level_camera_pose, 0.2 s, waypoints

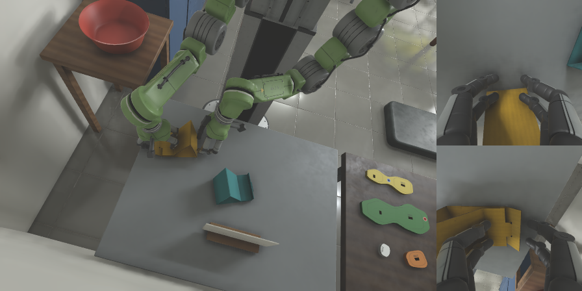R -68 751 363, 11 99 13, -99 11 -4, 60, tips 18 -39 147, 18 38 147, -18 38 147, -18 -38 147. L 79 752 366, -25 96 -14, 2 -14 -99, 36, tips 18 26 147, 18 -26 146, -18 -26 147, -18 26 147. Base. Camera 776, 15 89 43, 99 -17 0
R483688341511599513401511496060t500500500i500500500m500500500r500500500 L520688341475596486502486401036t500500500i500500500m500500500r500500500 B500500500

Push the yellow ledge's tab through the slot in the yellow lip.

R483688341511599513401511496062t500499500 L520688341475596485502486401036
